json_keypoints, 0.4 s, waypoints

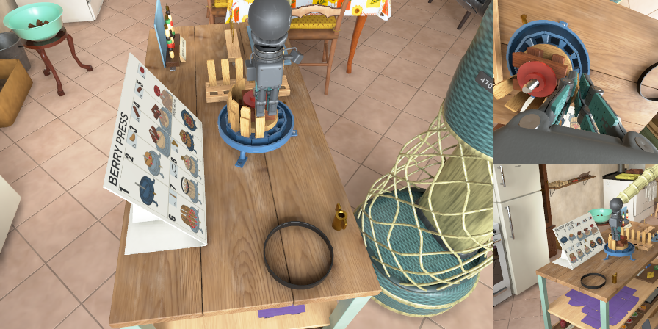R 666 -179 177, 1 0 -100, 22 98 0, 8. Base. Camera 908 414 726, -19 -61 -77, -95 32 -1
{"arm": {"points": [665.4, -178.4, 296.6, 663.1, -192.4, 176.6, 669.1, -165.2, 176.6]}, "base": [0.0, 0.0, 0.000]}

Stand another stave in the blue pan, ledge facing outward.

{"arm": {"points": [665.8, -177.8, 287.3, 664.0, -187.9, 167.4, 668.4, -168.3, 167.3]}, "base": [-0.1, 0.0, 0.000]}
